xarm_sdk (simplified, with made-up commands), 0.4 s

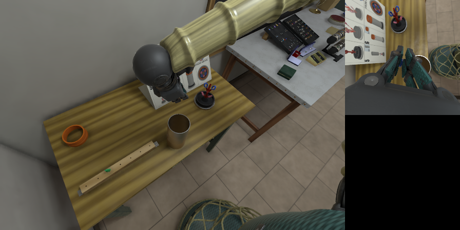R 631 -133 275, 2 -50 -87, -87 41 -26, 9. Base. Camera 414 147 707, 35 -40 -85, -69 -72 6
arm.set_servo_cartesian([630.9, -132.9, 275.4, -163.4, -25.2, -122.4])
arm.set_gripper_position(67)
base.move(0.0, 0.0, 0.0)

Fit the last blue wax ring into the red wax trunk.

arm.set_servo_cartesian([626.0, -211.3, 255.6, -153.7, -24.7, -142.1])
arm.set_gripper_position(47)
base.move(-0.1, 0.0, 0.0)
